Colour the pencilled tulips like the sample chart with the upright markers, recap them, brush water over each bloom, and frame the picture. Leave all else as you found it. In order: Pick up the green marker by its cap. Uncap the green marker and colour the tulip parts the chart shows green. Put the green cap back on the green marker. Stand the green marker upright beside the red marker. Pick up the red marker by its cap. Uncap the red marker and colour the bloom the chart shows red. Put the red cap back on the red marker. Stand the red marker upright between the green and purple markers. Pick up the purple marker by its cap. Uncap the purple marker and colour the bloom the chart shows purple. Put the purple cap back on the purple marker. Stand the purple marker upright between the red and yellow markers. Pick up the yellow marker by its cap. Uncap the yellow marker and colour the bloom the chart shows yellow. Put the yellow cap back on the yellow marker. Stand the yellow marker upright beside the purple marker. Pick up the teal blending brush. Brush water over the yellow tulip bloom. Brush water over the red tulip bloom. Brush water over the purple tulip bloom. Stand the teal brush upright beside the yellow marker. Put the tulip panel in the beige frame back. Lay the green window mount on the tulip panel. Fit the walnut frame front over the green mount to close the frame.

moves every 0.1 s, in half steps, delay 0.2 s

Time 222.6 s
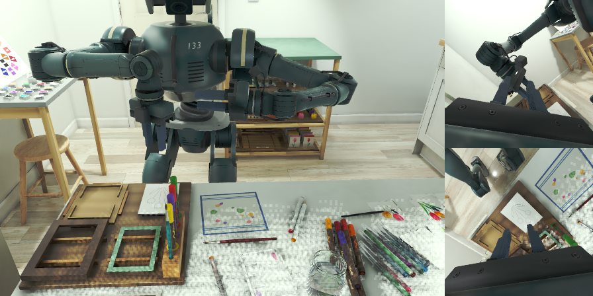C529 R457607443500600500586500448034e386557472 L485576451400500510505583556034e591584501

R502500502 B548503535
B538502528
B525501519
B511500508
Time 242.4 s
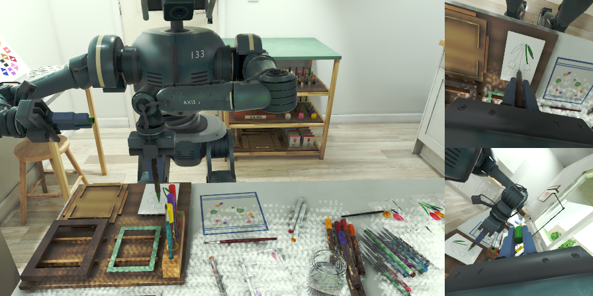C529 R427577424600500504503417444015e338588487 L458625437500600500600500504013e532563433

L498502518
L501502516
L500502518
L500502518
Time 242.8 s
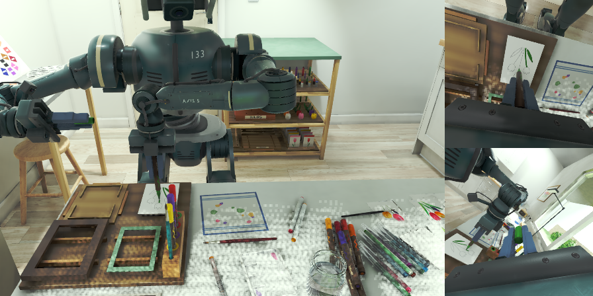C529 R427577424600500504503417444015e338588487 L457625440500600500600500504013e532563433

L499502516
L499502516
L498502518
L500504518e498496500
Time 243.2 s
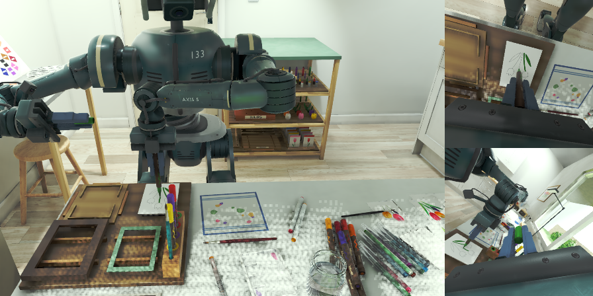C529 R427577424600500504503417444015e338588487 L457625443500600500600500504013e531563433

L501504516e494494501
L500504518
L500504518
L500504518
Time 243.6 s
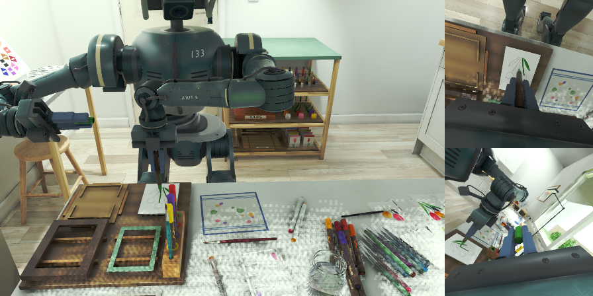C529 R427577424600500504503417444015e338588487 L457625447500600499600500504013e531562433

L500504518
L498504518
L498504518
L500504518
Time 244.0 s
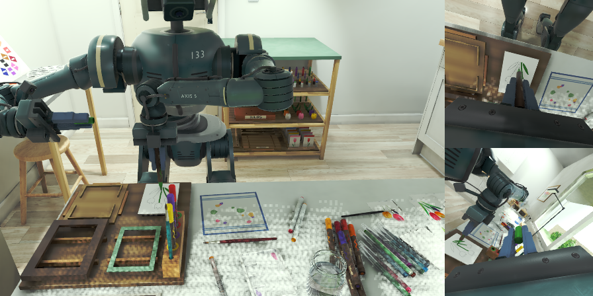C529 R427577424600500504503417444015e338589487 L457625450500600500600500504013e530562433

L500504518
L501504515
L500504510
L501504506
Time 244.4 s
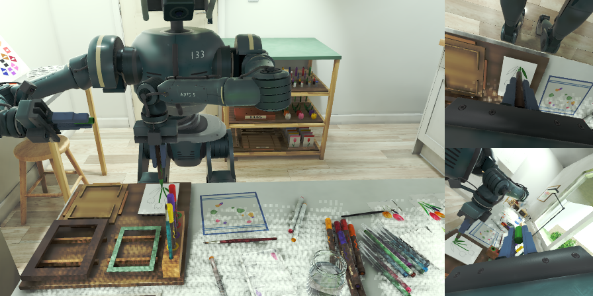C529 R427577424600500504503417444015e338589487 L457625454500600499600500504013e529562433

hold
hold
hold
L496504497
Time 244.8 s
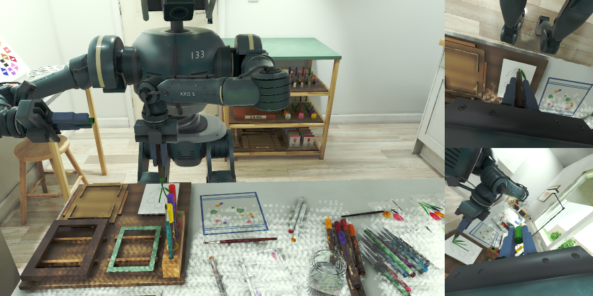C529 R427577424600500504503417444015e338589487 L457625455500600499600500504013e528562433

L493504493
L493504486
L494504480
L496504479
L496504479
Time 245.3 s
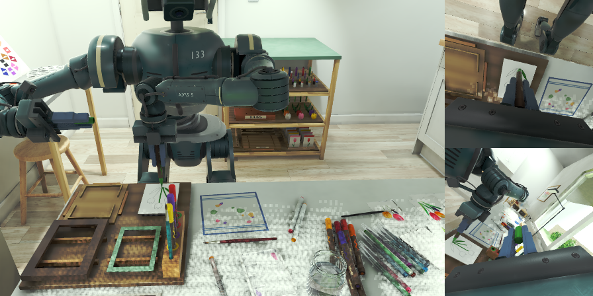C529 R427577424600500504503417444015e338589487 L456625454501600501600499504013e528562433

L496504479
L496504479
L494504480
L494504480
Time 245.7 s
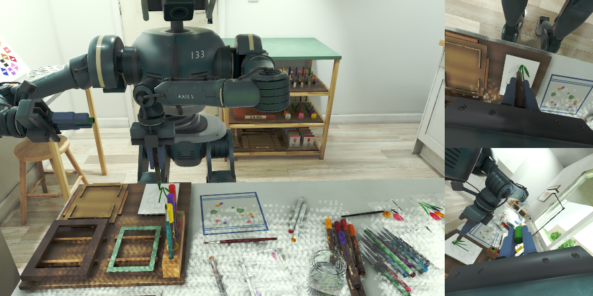C529 R427577424600500504503417444015e338589487 L455625451500600502600499504013e528563433

L494504480
L494504478
L494504480
L494504480
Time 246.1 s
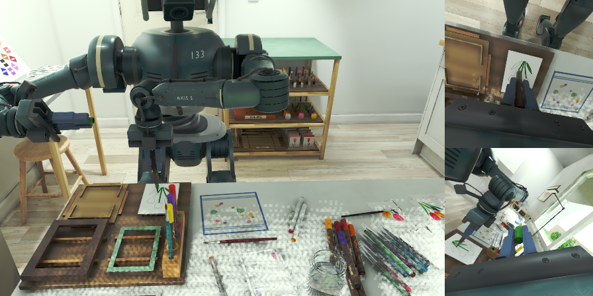C529 R427577424600500504503417444015e338589487 L454625448501600501600499504013e528563433

L494504480
L494504480
L493504484
L495502487
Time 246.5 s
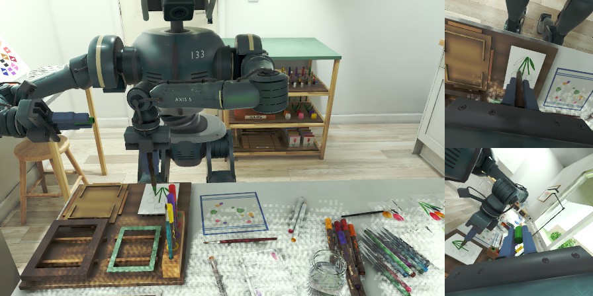C529 R427577424600500504503417444015e338589487 L453625444501600501600499504013e527563433

L497498493
L500492498
hold
hold
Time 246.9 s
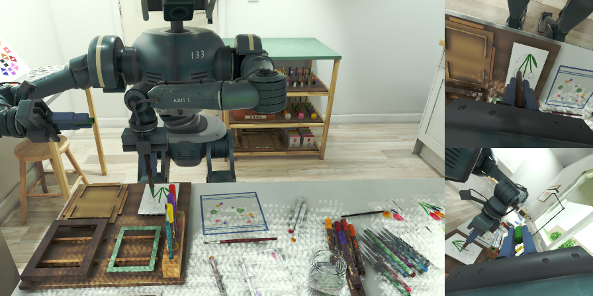C529 R427577424600500504503417444015e338589487 L452625442501600501600499504013e527563433

hold
L492498509
L486498520
L487500522
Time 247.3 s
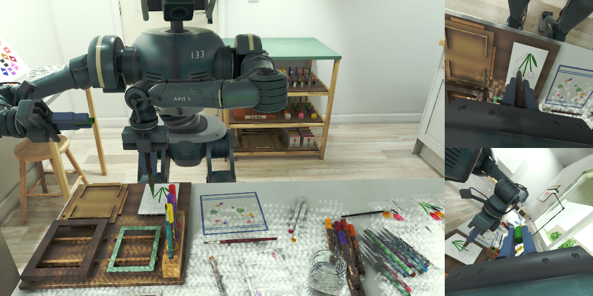C529 R427577424600500504503417444015e338589487 L452624442500600500600500504013e527562433

L491502516
L494502509
L495504505
L497506504
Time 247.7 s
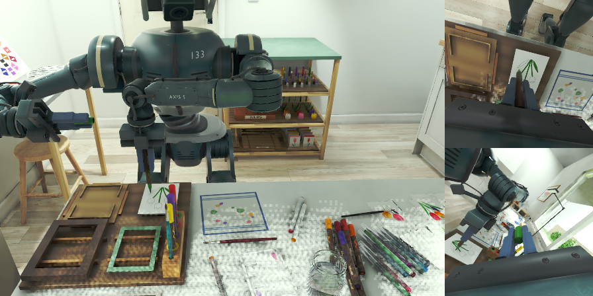C529 R427577424600500504503417444015e338589487 L450624446500600500600500504013e524562433

L500508502
L505506505
L508504510
L512504513
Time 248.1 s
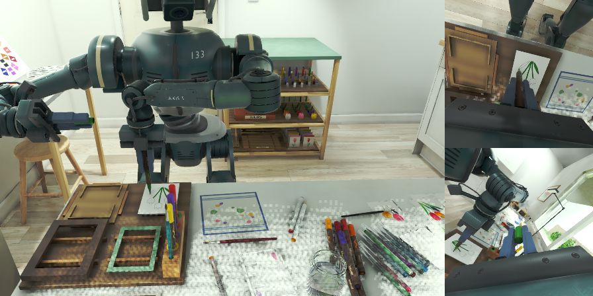C529 R427577424600500504503417444015e338589487 L450625447500600500600500504013e523563433

L514504513
L514504513
L512504513
L511504515
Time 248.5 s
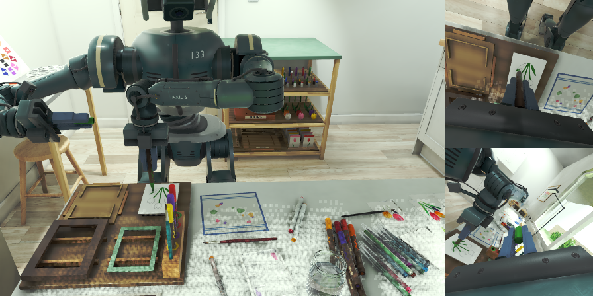C529 R427577424600500504503417444015e338589487 L452625449499600500600501504013e525563433

L511504515
L511504516
L509504516e502492500
L507504514e502492500
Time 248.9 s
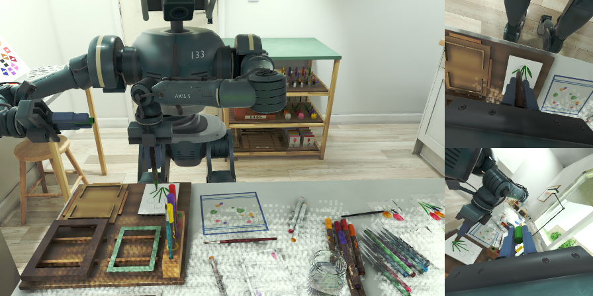C529 R427577424600500504503417444015e338589487 L454625452500600500600500504013e526563433

L506504509
L502504502
L496504497
L494504491
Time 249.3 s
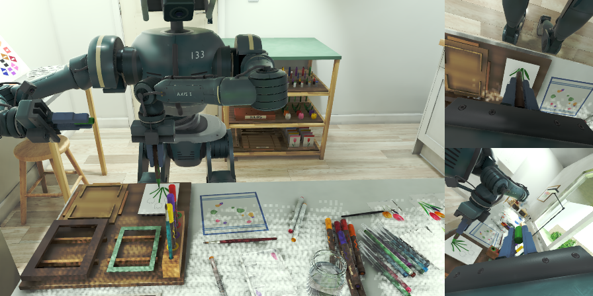C529 R427577424600500504503417444015e338589487 L455625454500600499600500504013e527562433

L491504486
L487504483
L487504483
L487504483
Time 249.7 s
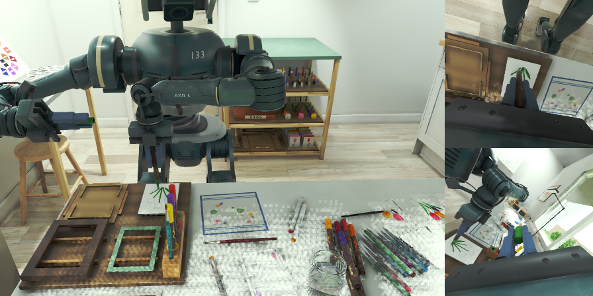C529 R427577424600500504503417444015e338589487 L454625453501600501600499504013e526562433

L487504483
L487504483
L489504484
L491504486
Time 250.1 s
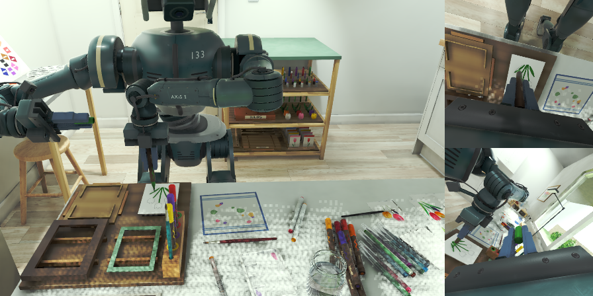C529 R427577424600500504503417444015e338589487 L451625450501600501600499504013e524562433

L494504491
L498504500
L503504507
L506502511
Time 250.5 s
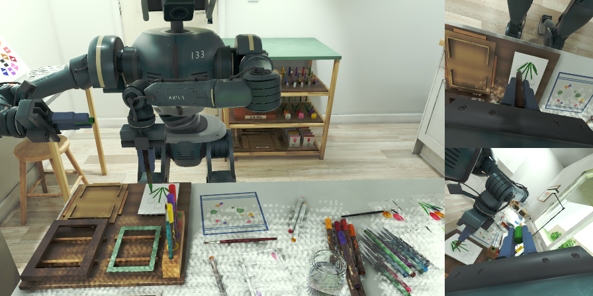C529 R427577424600500504503417444015e338589487 L450625448501600501600499504013e523562433

L509504516
L509504516
L511504516
L511504515
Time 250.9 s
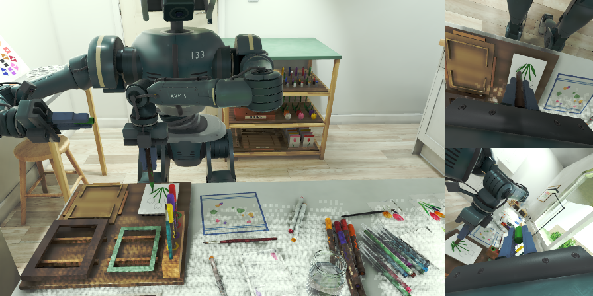C529 R427577424600500504503417444015e338589487 L451625450500600499600500504013e524562433

L513504515
L514504513
L514504511
L510504510
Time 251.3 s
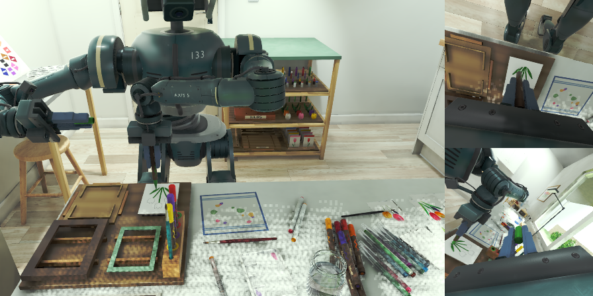C529 R427577424600500504503417444015e338589487 L453625453499600499600501504013e526562433

L507502507
L503498505
L502492500
hold
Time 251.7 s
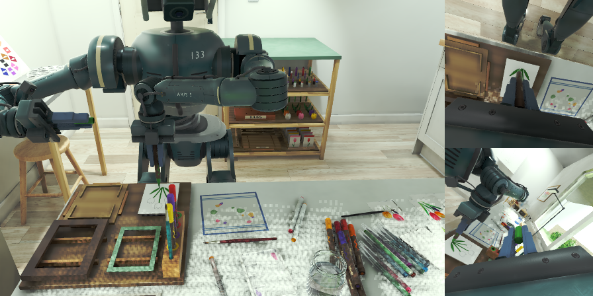C529 R427577424600500504503417444015e338589487 L455625455500600500600500504013e527562433

L498496498
hold
hold
L500486500
L502472498499500504500
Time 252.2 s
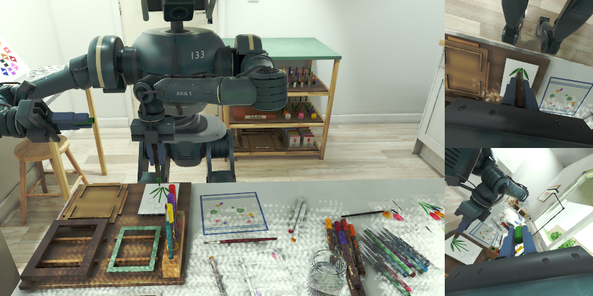C529 R427577424600500504503417444015e338589487 L455624454500600500600500504013e527562433

L506456491504496513500
L509448485507492524500
L515450476511488537500
L518456471513486547500
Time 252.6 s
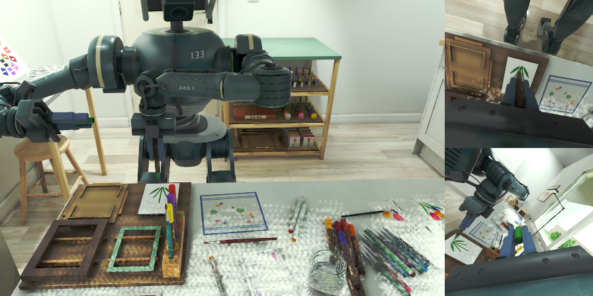C529 R427577424600500504503417444015e338589487 L455619454496600501600504505013e530560433

L519456467514484552500
L519456467514484552500e615546546
L521456467512484551500e603548553
L521456466512484553500e594548562
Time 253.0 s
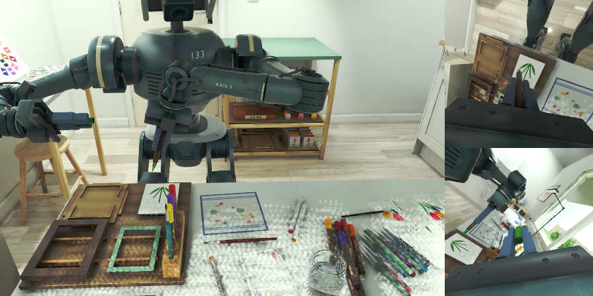C529 R427577424600500504503417444015e338589487 L459608448464593508592534517013e553566438

R504500501 L521454466514486554500
R510502500 L523452466514486552500
R531502500 L524454464514484552500
R553498502 L524452462514484554500
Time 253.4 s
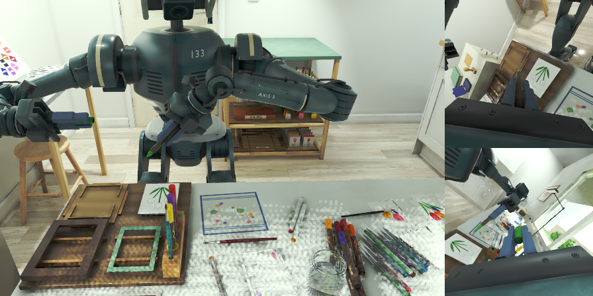C529 R427576424600500504503417444015e338588487 L463598441430571510570565532013e573576451

R573498502 L526450462514484554500
R581500504 L527450465514484552500
R565500503 L527452465514486550500
R540500502 L525454466513486547500
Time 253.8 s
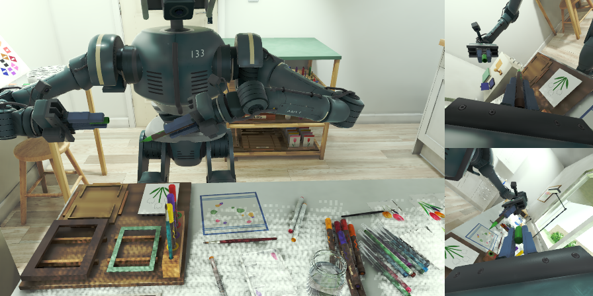C529 R438577424600500505503417444015e341593481 L469588433408538506536581546013e583587464

R518500502 L519466475509490536500
L511480484506494522500
L505490493502496511500
hold
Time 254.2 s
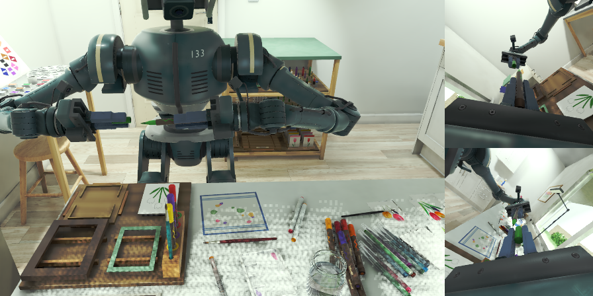C529 R448577425600500504503417444015e345596476 L474579426400505498503583556013e585596472

hold
hold
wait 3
R506500499
R513500498
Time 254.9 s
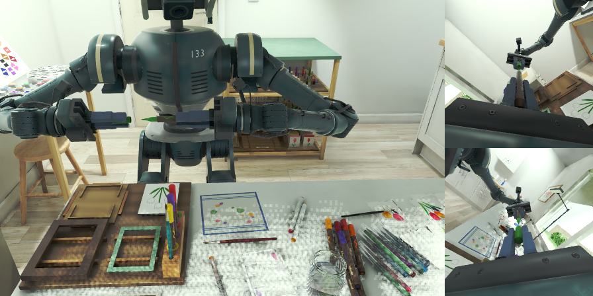C529 R448577425600500504503417444015e345596476 L475577425400501496498583556013e585598473

R522500500
R528500502
R532500502
R532500502
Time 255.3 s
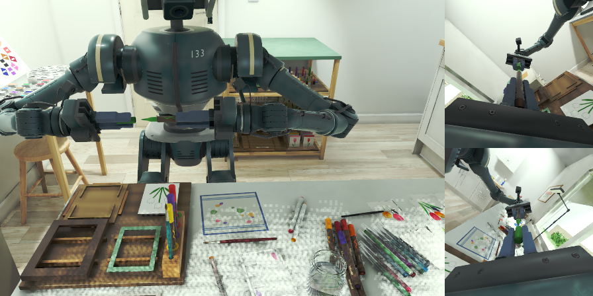C529 R451577424600500504503417444015e346597474 L475577425400501496499583556013e585598473

R533500500
R533500500
R531498500
R528500502
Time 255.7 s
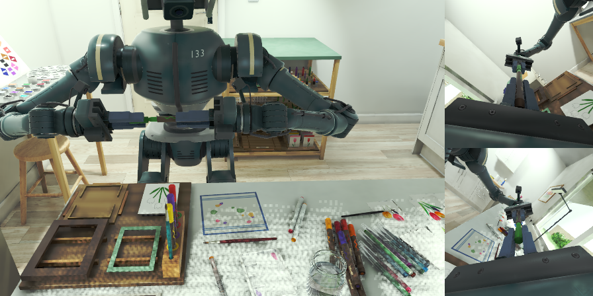C529 R457577425600500504502417444015e349599470 L475577425400501496499583556013e585598473

R524500501e507496483
R522500500
R524500503
R522500502
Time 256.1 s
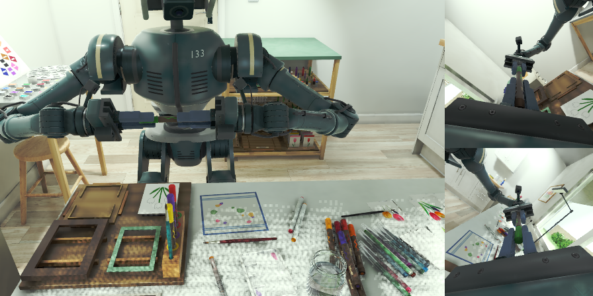C529 R463577425600500504502417444015e351599466 L476577425400501496498583556013e585598474

R518500504
hold
hold
R504500503
R493500503
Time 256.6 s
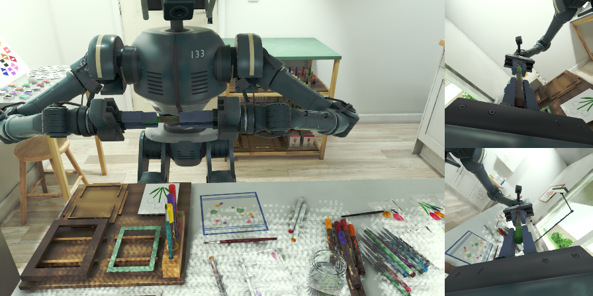C529 R464577424600500504502417444015e352599465 L477577424400501496498583556013e586598474

R487500502
R488500500
hold
hold
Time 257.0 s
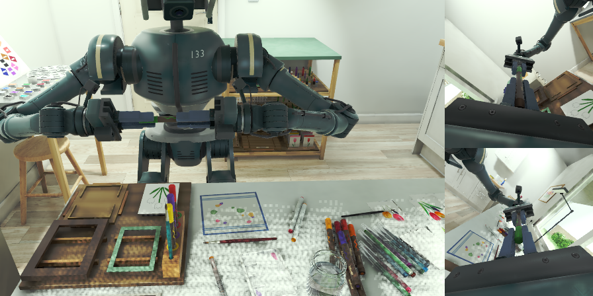C529 R462577425600500504503417444015e351599466 L475577425400501496498583556013e585598474

hold
R496498499 L502500500500502500521
hold
hold
hold
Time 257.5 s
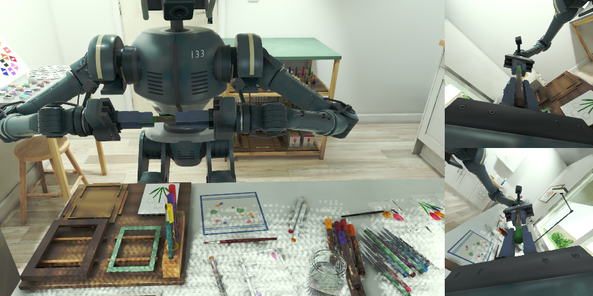C529 R462576425600500504502417444015e351599467 L475577425400501496499583556019e585598473

hold
hold
L504500501
L514500501
L532498502
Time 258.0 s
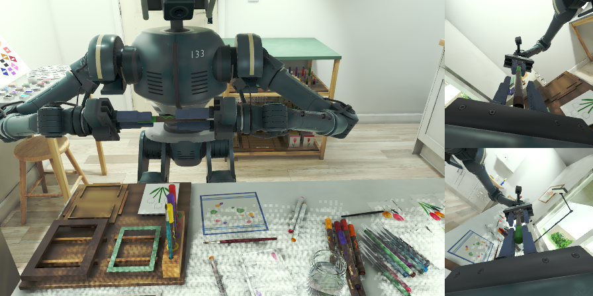C529 R461576425600500504502417444015e351599467 L475577425400501497499583556034e585598473

L553498502
R500502498497500505500 L567500501
R503506495491498515500 L571500502
R504510489484494527500 L558500504e517500538
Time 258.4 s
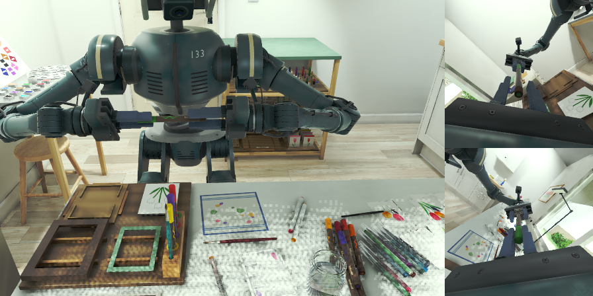C529 R461577425600500504503417444015e351599467 L483577425400501496499583556034e588598478

R507514485478492538500 L540500502e505508524
R506516481474490546500 L522500500e502508513
R504516478472490549500
R504518478471490551500
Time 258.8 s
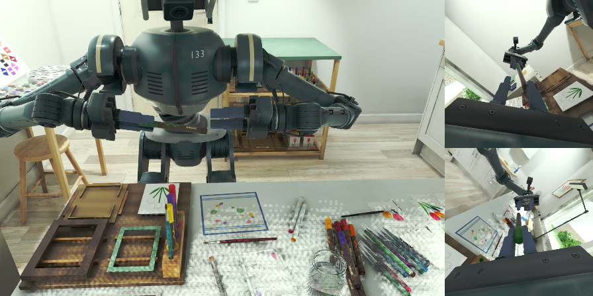C529 R462579422597523507524414456015e352592461 L494577426400501496499583556034e592597486

R504518480472490549500
R502524482472488549500
R501534486474484550500
R502542488478480549500
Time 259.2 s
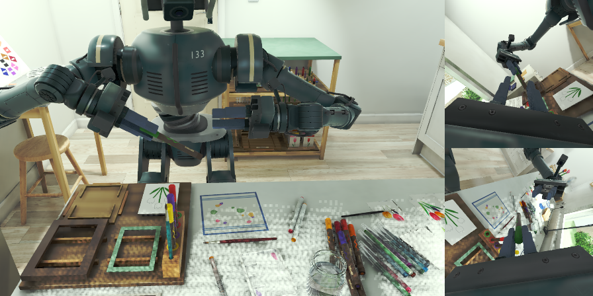C529 R463583417581558505558422477015e358581450 L495577426400501497499583556034e592598486

R502548490480480549500
R505548493480478549500
R509546498482476549500
R513544498487476546500
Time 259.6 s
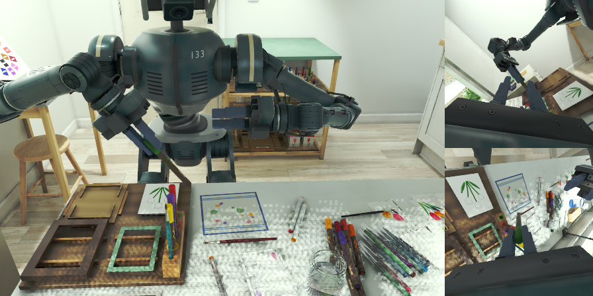C529 R463592415554584503584446498015e368572441 L495577426400501497499583556034e592598486

R512544500490480539500
R510536500493486527500
R506526501495492515500
R502514500
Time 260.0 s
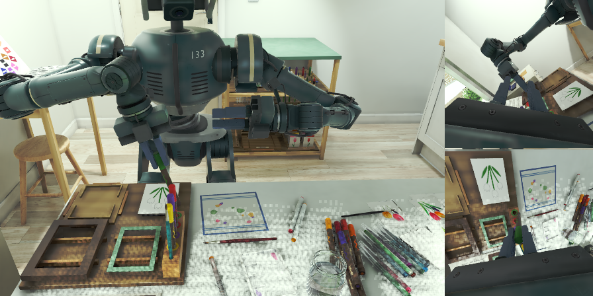C529 R466602414524597502596476517015e382567434 L495577426400501497499583556034e592598486

hold
hold
hold
hold
hold
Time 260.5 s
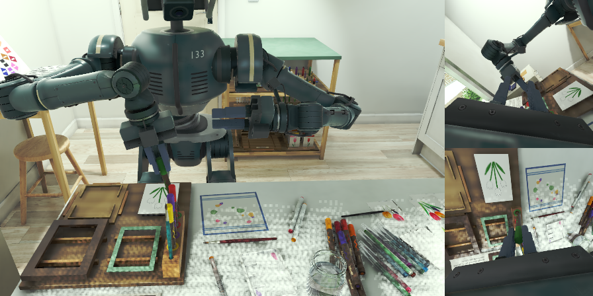C529 R466604414520598501596480519015e385567432 L495577426400501497499583556034e592598486

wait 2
R500508500
R500514502
R500514502502504500500
R498510500502508500500
R492508498504514501500
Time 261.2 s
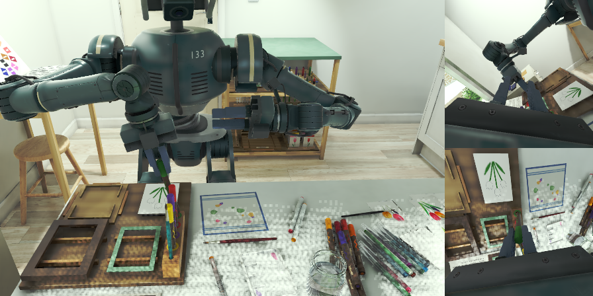C529 R466606415520598501596480519015e384567432 L495577426400501497499583556034e592598486

R490506500504520503500
R500504500504526509500
R514504501503530515500
R526508501502532519500e550476486
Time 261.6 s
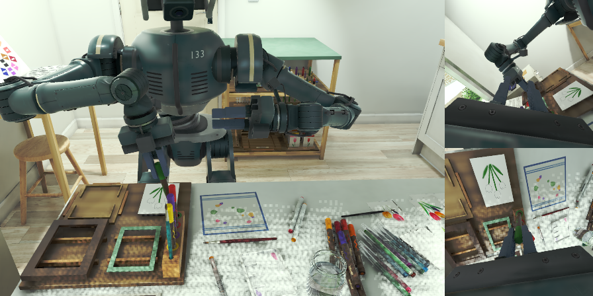C529 R465608415519598501598481506015e384568433 L495577426400501497499583556034e592598486

R526512501502530519500
R516512501502518511500
R506514501502506502500
hold
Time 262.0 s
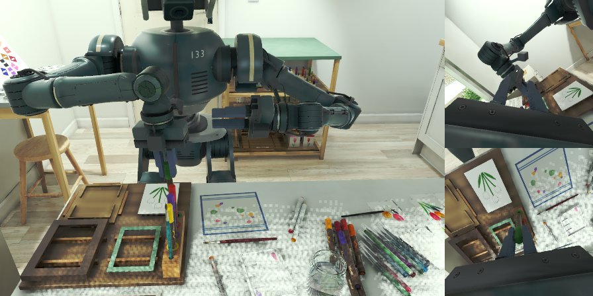C529 R469608415506600500599494484015e393563430 L495577426400501497499583556034e592598486

L500500498
R502512500
R502508500
R502504500
R502494502501496496500
R500486502501490494500
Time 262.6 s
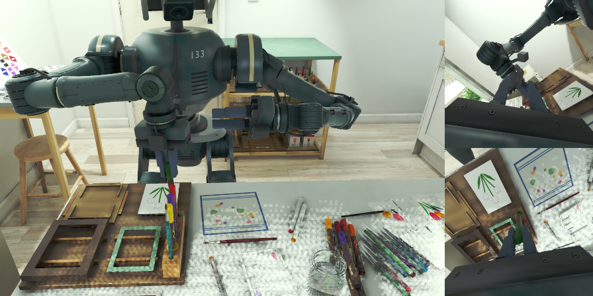C529 R469607415506600500598495483015e394563430 L495577426400501497499583556034e592598486

R494484499498480491500
R490490498496470489500
R486498497497464485500
R488500500497464485500
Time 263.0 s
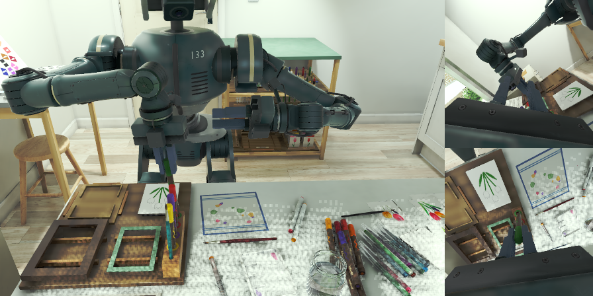C529 R469605415510599500599490494015e392563430 L495577426400501497499583556034e592598486

R492500500496472489500
R494500499497484493500
R498502500500492498500
hold
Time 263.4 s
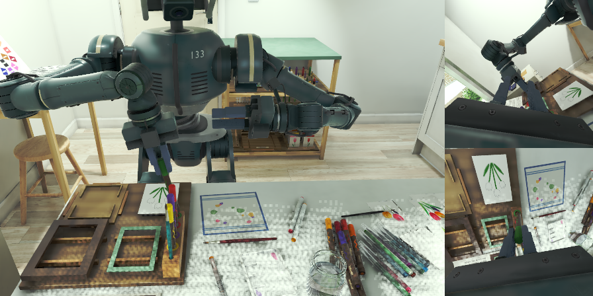C529 R467605414519598500597481517015e386566432 L495577426400501497499583556034e592598486

R500500500500500500500
hold
hold
hold
